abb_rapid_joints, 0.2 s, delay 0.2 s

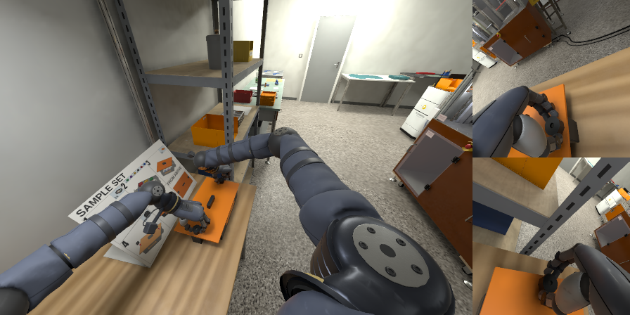R joints 88 41 -113 78 60 -84 124, 608 -373 74, 0 0 -100, 21 -98 0, 25, tips 16 27 125, 24 66 125, 7 68 125, -10 43 56, -22 42 51. L joints 73 -1 -90 64 109 -66 -69, 456 -150 74, 0 0 -100, 57 82 0, 24, tips 14 -27 124, 24 -66 125, 6 -67 125, -10 -43 56, -22 -41 51. Torso joints 760. Base. Head -41 36. Camera 118 -56 637, 61 -53 -59, -65 -76 0
T_ROB_R: MoveAbsJ [88.3,41.1,-113.3,78.3,60.4,-84.2,123.5], vmax, fine, tool0;
T_ROB_R: g_MoveTo 24.5;
T_ROB_R: Set_thumb [16.3,27.3,124.6];
T_ROB_R: Set_index [23.8,66.1,125.1];
T_ROB_R: Set_middle [6.8,67.5,125.1];
T_ROB_R: Set_ring [-10.1,43.1,55.7];
T_ROB_R: Set_little [-21.7,41.5,50.8];
T_ROB_L: MoveAbsJ [72.9,-0.9,-90.1,64.1,108.9,-66.0,-68.6], vmax, fine, tool0;
T_ROB_L: g_MoveTo 24.4;
T_ROB_L: Set_thumb [14.4,-27.2,123.6];
T_ROB_L: Set_index [23.7,-66.3,124.8];
T_ROB_L: Set_middle [6.5,-67.0,124.7];
T_ROB_L: Set_ring [-9.9,-43.0,56.2];
T_ROB_L: Set_little [-21.7,-41.4,51.3];
Set_torso [760.1];
Set_base [0.0,0.0,0.0];
Set_head [-40.5,36.1];

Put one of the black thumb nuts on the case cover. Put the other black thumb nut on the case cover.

T_ROB_R: MoveAbsJ [87.5,40.0,-112.1,76.3,62.1,-87.2,126.5], vmax, fine, tool0;
T_ROB_R: g_MoveTo 9.5;
T_ROB_R: Set_thumb [15.4,38.2,121.6];
T_ROB_R: Set_index [22.7,60.0,123.2];
T_ROB_R: Set_middle [6.2,61.2,122.7];
T_ROB_R: Set_ring [-10.2,43.4,55.5];
T_ROB_R: Set_little [-21.3,41.5,50.8];
T_ROB_L: MoveAbsJ [72.6,-2.8,-89.2,60.9,109.8,-70.1,-74.7], vmax, fine, tool0;
T_ROB_L: g_MoveTo 9.3;
T_ROB_L: Set_thumb [13.7,-39.6,120.1];
T_ROB_L: Set_index [22.2,-60.9,123.3];
T_ROB_L: Set_middle [6.6,-60.8,122.7];
T_ROB_L: Set_ring [-10.0,-43.2,56.1];
T_ROB_L: Set_little [-21.0,-40.6,52.1];
